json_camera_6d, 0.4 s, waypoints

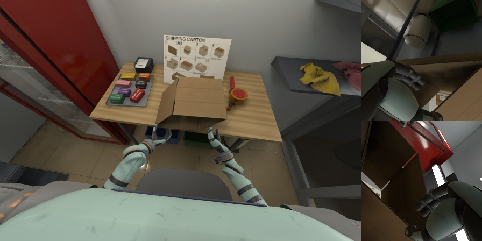R 168 47 606, 8 -84 54, -77 -40 -50, 27, tips 12 20 104, 18 59 105, 4 59 105. L -95 36 611, 9 -84 53, -77 -40 -50, 51, tips 12 -9 105, 18 -72 105, 4 -72 105. Base. Camera 617, 0 -54 -84
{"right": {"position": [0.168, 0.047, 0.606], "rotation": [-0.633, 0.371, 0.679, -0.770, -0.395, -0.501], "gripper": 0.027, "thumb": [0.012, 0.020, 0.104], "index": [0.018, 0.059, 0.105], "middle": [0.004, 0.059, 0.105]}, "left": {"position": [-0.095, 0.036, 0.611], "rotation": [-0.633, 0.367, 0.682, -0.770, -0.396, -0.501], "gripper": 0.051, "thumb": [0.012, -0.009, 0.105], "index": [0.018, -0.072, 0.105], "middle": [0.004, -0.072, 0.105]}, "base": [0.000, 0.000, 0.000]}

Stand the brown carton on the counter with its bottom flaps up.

{"right": {"position": [0.171, 0.031, 0.616], "rotation": [-0.638, 0.364, 0.678, -0.765, -0.404, -0.502], "gripper": 0.026, "thumb": [0.012, 0.020, 0.104], "index": [0.019, 0.058, 0.105], "middle": [0.004, 0.059, 0.105]}, "left": {"position": [-0.091, 0.010, 0.628], "rotation": [-0.639, 0.364, 0.677, -0.764, -0.400, -0.506], "gripper": 0.027, "thumb": [0.014, -0.029, 0.102], "index": [0.018, -0.056, 0.104], "middle": [0.004, -0.060, 0.105]}, "base": [0.000, 0.000, 0.000]}
